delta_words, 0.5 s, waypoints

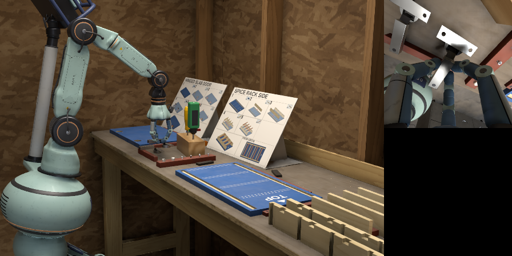R -133 470 2128, 1 100 0, 48 0 -88, 15, tips 0 -22 146, 10 8 144, -9 7 145. Base. Camera 548, 0 19 98, 100 0 0

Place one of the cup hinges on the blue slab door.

R left 58 up 55 away 71 tipaway 0 close 15t500510496i494495496m507494495
